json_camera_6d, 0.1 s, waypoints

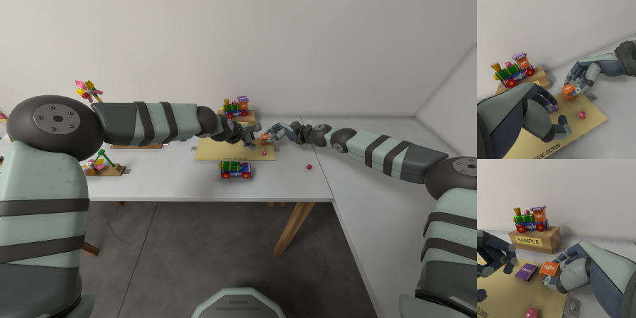R 108 -83 673, -82 38 43, 1 -74 67, 12, tips 13 22 104, 13 57 105, 6 37 58, -8 34 52. L 57 -55 622, 54 57 62, 0 73 -68, 14, tips 14 -20 91, 14 -58 92, 5 -37 62, -8 -34 56. Base. Head 0 47. Camera 473, 0 -68 -73
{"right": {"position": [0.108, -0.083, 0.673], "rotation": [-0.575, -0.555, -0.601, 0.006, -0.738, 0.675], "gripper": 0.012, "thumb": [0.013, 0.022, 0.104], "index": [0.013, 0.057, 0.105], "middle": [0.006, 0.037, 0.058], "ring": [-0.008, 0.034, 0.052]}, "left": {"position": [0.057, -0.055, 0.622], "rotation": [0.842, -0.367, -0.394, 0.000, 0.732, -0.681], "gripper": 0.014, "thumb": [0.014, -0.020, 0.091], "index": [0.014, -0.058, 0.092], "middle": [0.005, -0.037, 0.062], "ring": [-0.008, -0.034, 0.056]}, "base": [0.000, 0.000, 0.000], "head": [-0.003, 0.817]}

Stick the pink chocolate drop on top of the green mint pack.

{"right": {"position": [0.109, -0.094, 0.663], "rotation": [-0.575, -0.551, -0.605, -0.003, -0.738, 0.674], "gripper": 0.000, "thumb": [0.014, 0.037, 0.100], "index": [0.015, 0.041, 0.100], "middle": [0.006, 0.037, 0.055], "ring": [-0.008, 0.034, 0.051]}, "left": {"position": [0.069, -0.051, 0.626], "rotation": [0.842, -0.368, -0.394, 0.001, 0.732, -0.681], "gripper": 0.014, "thumb": [0.014, -0.021, 0.090], "index": [0.014, -0.059, 0.091], "middle": [0.005, -0.037, 0.062], "ring": [-0.008, -0.034, 0.056]}, "base": [-0.001, -0.001, 0.000], "head": [-0.018, 0.817]}
